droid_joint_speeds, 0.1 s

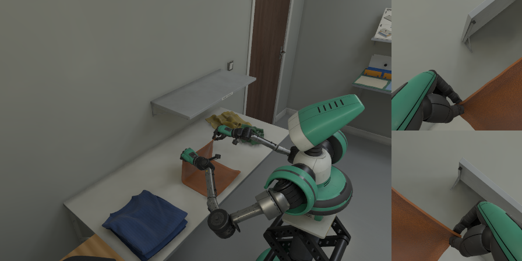R joints 36 26 -26 103 6 -46 29, 660 -138 200, 62 10 -77, 76 14 63, 0, tips 14 39 124, 17 51 126, 7 45 63, -10 43 56, -22 42 51. L joints 55 44 -54 103 5 -42 59, 661 134 199, 62 -12 -77, -76 15 -64, 0, tips 14 -40 125, 16 -53 126, 6 -45 63, -10 -43 56, -22 -41 51. Torso joints 261. Base. Camera -196 1052 1170, 55 -65 -53, -77 -64 -2

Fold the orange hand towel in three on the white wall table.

[0.17, 0.09, 0.07, 0.38, 0.20, -0.48, -0.03, 1.00, 0.000, 0.000, 0.000, 0.000, 0.000, 0.000, 0.000, 0.000, 0.000, 0.000, 0.000, 0.000, 0.000, 0.000, 0.000, 0.37, 0.26, -0.10, 0.37, 0.41, -0.27, -0.04, 1.00, 0.000, 0.000, 0.000, 0.000, 0.000, 0.000, 0.000, 0.000, 0.000, 0.000, 0.000, 0.000, 0.000, 0.000, 0.000, -0.005, 0.000, 0.000, 0.00]
